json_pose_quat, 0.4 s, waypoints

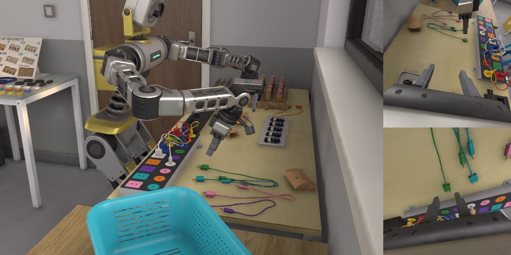R 400 -266 827, -39 4 -92, -9 -100 0, 37. L 468 8 898, 0 -74 -67, -100 0 0, 60. Base. Camera 632 -1387 1320, -25 91 -34, 97 26 0
{"right": {"position": [0.400, -0.266, 0.827], "rotation": [0.009, -0.979, 0.045, 0.198], "gripper": 0.037}, "left": {"position": [0.468, 0.008, 0.898], "rotation": [0.286, 0.646, -0.647, 0.286], "gripper": 0.060}, "base": [0.000, 0.000, 0.000]}

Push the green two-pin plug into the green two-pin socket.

{"right": {"position": [0.379, -0.264, 0.769], "rotation": [0.020, -0.923, 0.045, 0.382]}, "left": {"position": [0.468, 0.007, 0.898]}}
